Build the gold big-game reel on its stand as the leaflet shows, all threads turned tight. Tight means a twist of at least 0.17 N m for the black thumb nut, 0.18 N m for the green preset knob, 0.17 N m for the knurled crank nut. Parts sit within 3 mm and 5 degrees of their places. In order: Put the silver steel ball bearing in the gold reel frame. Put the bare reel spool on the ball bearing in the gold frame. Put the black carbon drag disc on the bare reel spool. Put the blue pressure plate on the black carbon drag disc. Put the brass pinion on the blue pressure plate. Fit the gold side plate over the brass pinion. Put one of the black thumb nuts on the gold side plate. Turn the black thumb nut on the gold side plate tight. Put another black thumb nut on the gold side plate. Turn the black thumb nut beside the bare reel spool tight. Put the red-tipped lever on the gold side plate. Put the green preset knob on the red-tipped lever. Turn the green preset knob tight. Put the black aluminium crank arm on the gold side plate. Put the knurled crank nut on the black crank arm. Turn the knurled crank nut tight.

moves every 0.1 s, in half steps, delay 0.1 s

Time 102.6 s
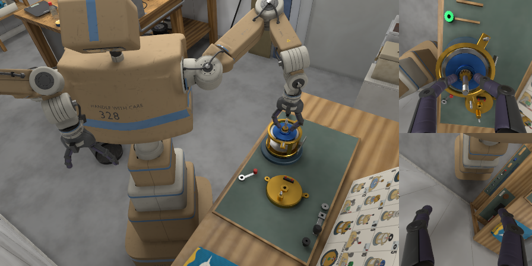C548 R400680387500600500600500501126t500426646i500574647e346598393 L566713444500600500592500460031t500524646i500476647e549619489

L496432498
L494428492t500504500i500496500
L493442474500498500500
L490464449500496500500i500496500
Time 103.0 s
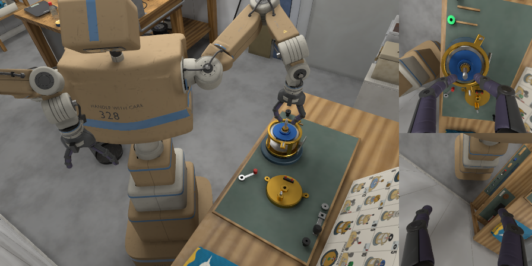C548 R400680387500600500600500501126t500426646i500574647e346598393 L566702443500600500592500460032t500525646i500476647e545613489

L488492421500494500500e537488436
L487514403500494500500e550498416
L483538393498494502500
L481552387498492500500e561536391
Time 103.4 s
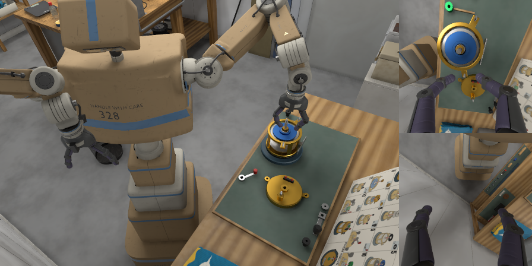C548 R400680387500600500600500501126t500426646i500574647e346598393 L564699429500600501593500463039t500528646i500472647e551611478

L481564387498492500500e556548382
L481566391498494500500e546558384
L483564403498494500500e531552395
L486556421498494498500e518546411
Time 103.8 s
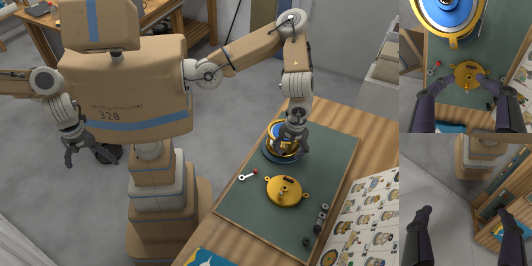C548 R400680387500600500600500501126t500426646i500574647e346598393 L560712405499600501595501468039t500528646i500472647e562620454

L490544449e511540442
L495534472
L499524488
L498512496498500500500
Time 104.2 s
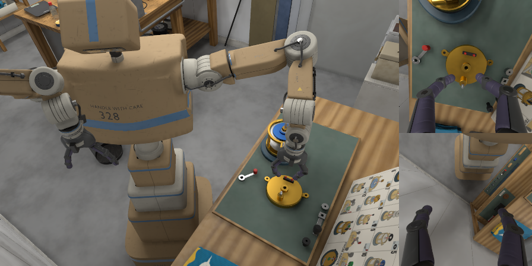C548 R400680387500600500600500502126t500426646i500574647e346598393 L558722393500600501596500470039t500528646i500472647e565628441

L498504500
L498500502
hold
hold
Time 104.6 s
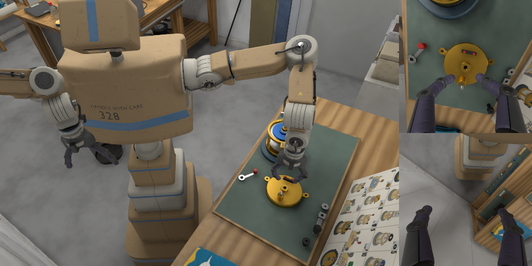C548 R400680387500600500600500501126t500426646i500574647e346598393 L558725392500600500596500471039t500528646i500472647e565630440

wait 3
L500496504
hold
hold
L498496504
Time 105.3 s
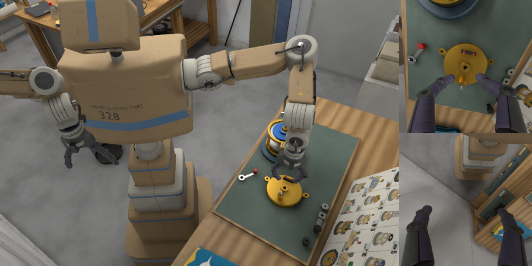C548 R400680387500600500600500501126t500426646i500574647e346598393 L558725393500600500596500470039t500528646i500472647e565630440

hold
L498498504
L498510504
L498526504
L498536504
L498538502
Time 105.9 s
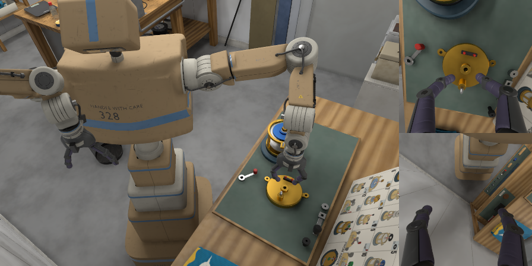C548 R400680387500600500600500501126t500426646i500574647e346598393 L558729393500600500596500470039t500528646i500472647e566632439

L500534502
L498528504
L498526504
L498520502
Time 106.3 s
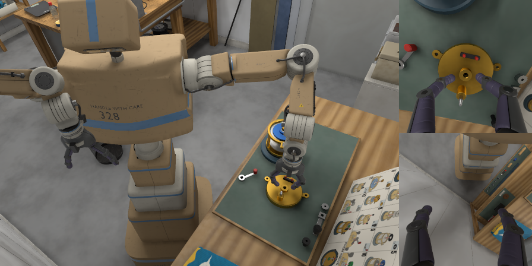C548 R400680387500600500600500501126t500426646i500574647e346598393 L558736393500600500596500470039t500528646i500472647e566636437

L498510502
hold
hold
Lt500493500i500506500
L500496504t500496499i500505499
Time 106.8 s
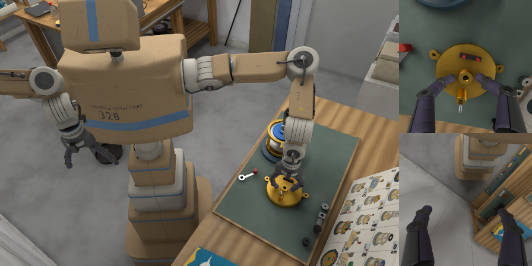C548 R400680387500600500600500501126t500426646i500574647e346598393 L558739393500600500596500470039t500528646i500472647e566637436

Lt500486496i500520494
Lt500495500i500505500
Li500499501
Lt500492497i500513496
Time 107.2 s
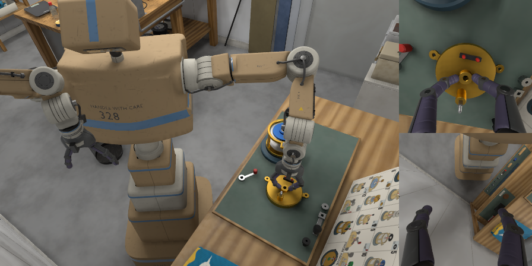C548 R400680387500600500600500501126t500426646i500574647e346598393 L558739393500600500596500470024t500520646i500480646e566637436

Lt500480490i500531485
Lt500472484i500542474
Li500541475
Lt500472485i500541475
Lt500472486
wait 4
L498494502
hold
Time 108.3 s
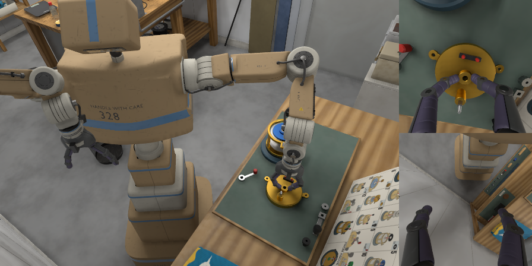C548 R400680387500600500600500501126t500426646i500574647e346598393 L558739393500600500596500470020t500518645i500481645e566637436

hold
L498470502
L498442504500502500500
L500408510498510500500e491440524
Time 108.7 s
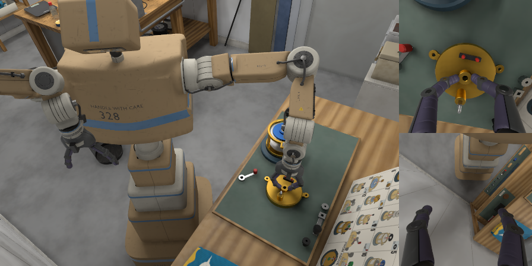C548 R400680387500600500600500501126t500426646i500574647e346598393 L558738393500600500596500470020t500518645i500481645e566637437

L501382522500516500500e481406529
L503366528500518498500e472398539
L501366528500520500500e466408540
L503388530502522500500
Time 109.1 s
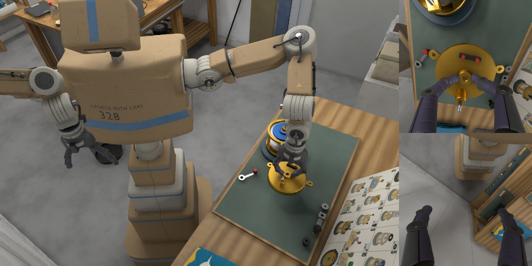C548 R400680387500600500600500501126t500426646i500574647e346598393 L559716395500600499592500462020t500518645i500481645e563622444

L502414532502526500500
L506436546502540500500
L507448566500560500500
L512452591500580500500
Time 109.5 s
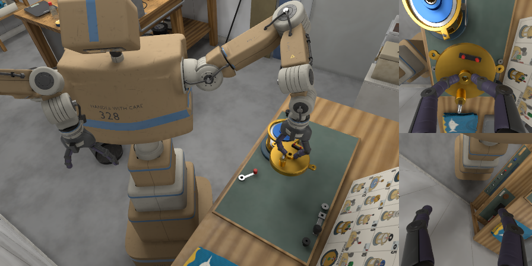C548 R400680387500600500600500501126t500426646i500574647e346598393 L560698402500600500583500444020t500518645i500481645e557609454

L513454611500596500500
L514462621502606500500e447480598
L514476621502608500500e446488588
L515486611502600500500e452498576
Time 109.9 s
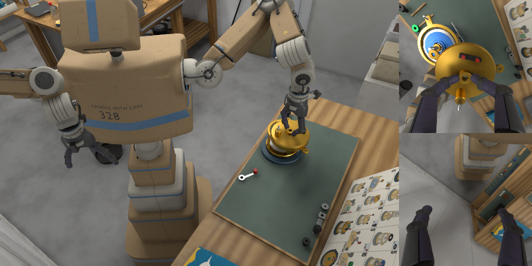C548 R400680387500600500600500502126t500426646i500574647e346598393 L563690423500600499534499406020t500518645i500481645e548603474

L512490595502588500500e459502562
L507498564502562498500
L504504540502538498500
L501508520500518500500
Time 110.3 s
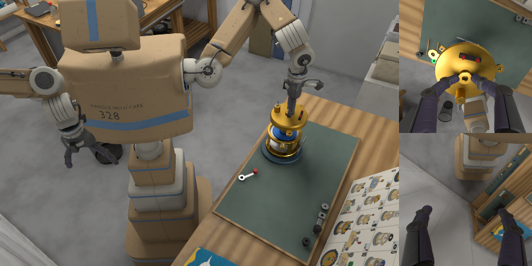C548 R400680387500600500600500501126t500426646i500574647e346598393 L566690442500600500474499403020t500518645i500481645e539604487

L500506508
L498502502
L498500502
L498498502
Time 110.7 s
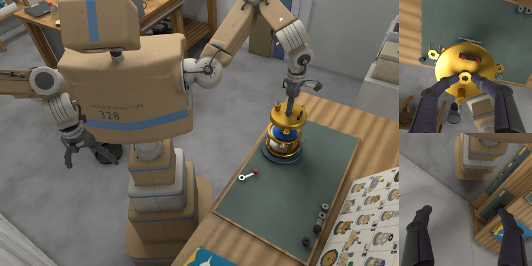C548 R400680387500600500600500501126t500426646i500574647e346598393 L566692444500600499467499406020t500518645i500481645e539605489

L498498502
hold
hold
hold
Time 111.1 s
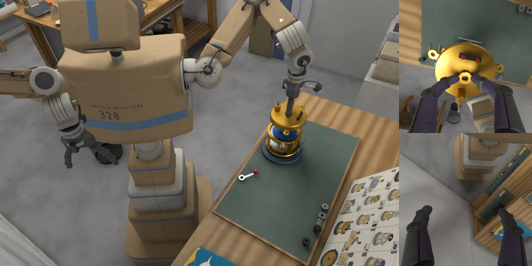C548 R400680387500600500600500501126t500426646i500574647e346598393 L566693444500600500467499406020t500518645i500481645e539605489

hold
hold
L496496502
hold
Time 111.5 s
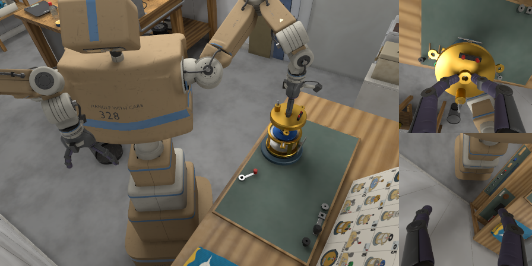C548 R400680387500600500600500501126t500426646i500574647e346598393 L566693444500600500467500406020t500518645i500481645e539605489

hold
hold
L498502500504500506500
L498510500506500510500
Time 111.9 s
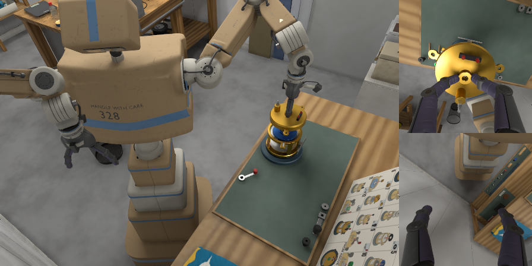C548 R400680387500600500600500501126t500426646i500574647e346598393 L566693444500600500467500406020t500518645i500481645e539605489

L498520500504500508500
L498524502e520522497
L498524504e516522503
L498520504
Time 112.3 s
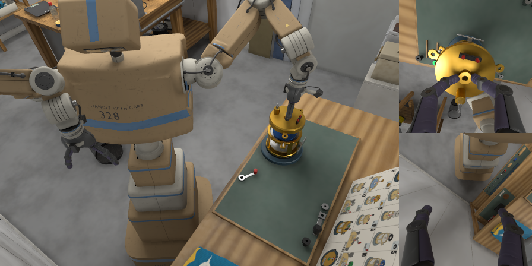C548 R400680387500600500600500501126t500426646i500574647e346598393 L566697444494600502467500406020t500518645i500481645e543608486

L498520502
L498518500
L498512500
hold
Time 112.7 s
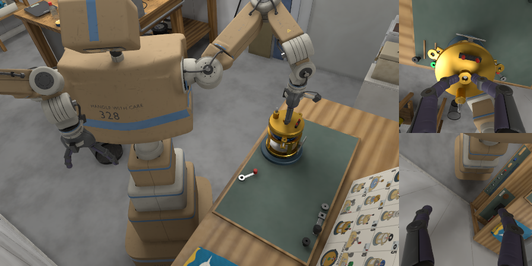C548 R400680387500600500600500501126t500426646i500574647e346598393 L566703444494600502467500406020t500518645i500481645e546611486

hold
hold
hold
L498496502
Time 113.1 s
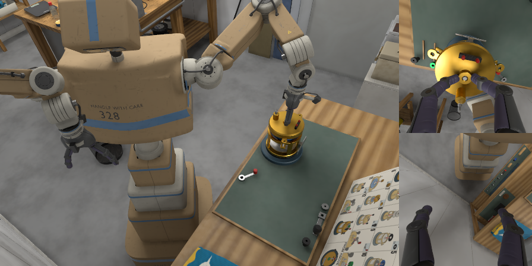C548 R400680387500600500600500501126t500426646i500574647e346598393 L566703444495600502467500406020t500518645i500481645e546611486

L498500502
L498504502
L498506504
L498506504
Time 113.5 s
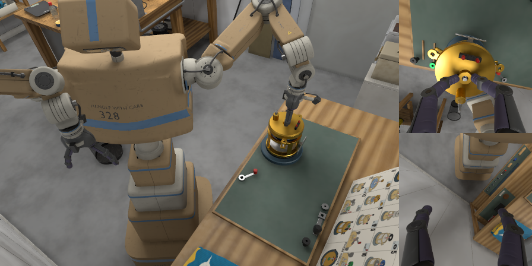C548 R400680387500600500600500501126t500426646i500574647e346598393 L566704444495600502467500406020t500518645i500481645e546612486

L498506502
L498506502
L498506502
L498506502
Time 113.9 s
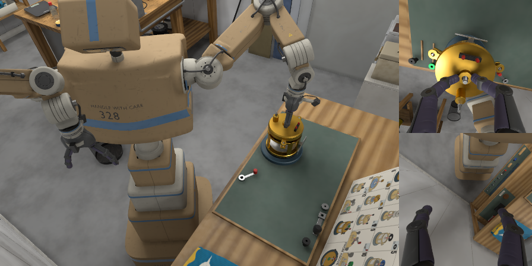C548 R400680387500600500600500501126t500426646i500574647e346598393 L566707444495600502467500406020t500518645i500481645e547613486

L498506502
L498506502
L498502502
Lt500473486i500542474
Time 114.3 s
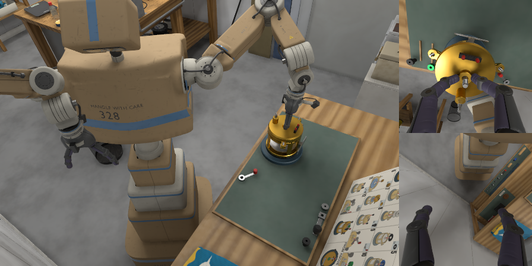C548 R400680387500600500600500501126t500426646i500574647e346598393 L566709444494600502467500406020t500518645i500481645e548614486

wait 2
L498498502t500486494i500524490
Lt500499500i500501500
Lt500502500i500498500
Lt500503500i500497500
hold
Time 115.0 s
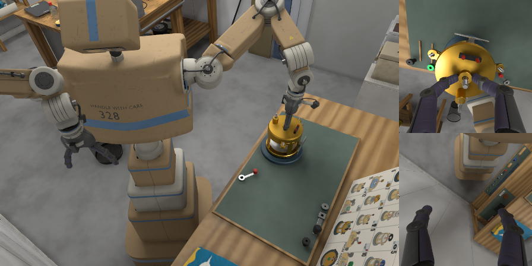C548 R400680387500600500600500501126t500426646i500574647e346598393 L566709444495600502467500406025t500520645i500479646e548614486

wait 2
Lt500502501i500499501
Lt500503501i500498501
Li500498501
L498496502
Li500498500
hold
L498488502t500501500i500499500
L496470502498500498500
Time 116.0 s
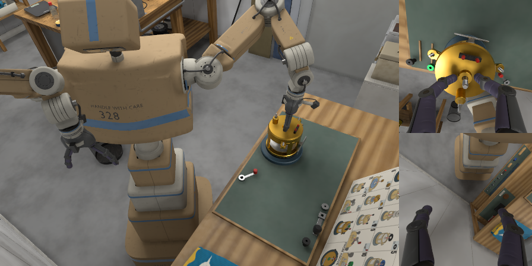C548 R400680387500600500600500501126t500426646i500574647e346598393 L566709444495600502467500406032t500524646i500476646e548614486

L496448502498500496500
L496428502498500494500
L498430502498500494500
L498444502498500494500
